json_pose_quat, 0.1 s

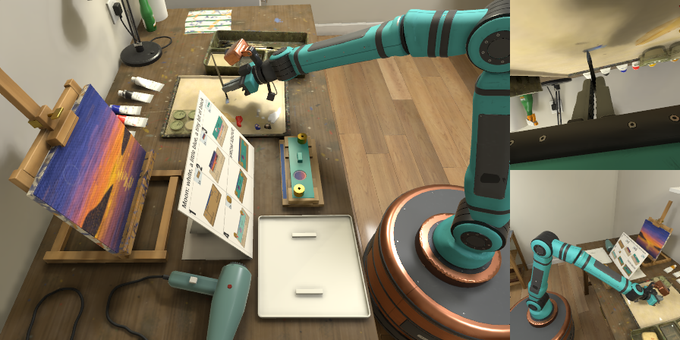R 740 -572 57, 83 -31 -47, 35 94 -1, 6. Base. Camera 811 361 763, -10 -62 -78, -98 21 -4
{"arm": {"position": [0.740, -0.572, 0.057], "rotation": [0.507, 0.151, 0.843, -0.094], "gripper": 0.006}, "base": [0.000, 0.000, 0.000]}

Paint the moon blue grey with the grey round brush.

{"arm": {"position": [0.742, -0.566, 0.056], "rotation": [0.507, 0.151, 0.844, -0.092], "gripper": 0.000}}
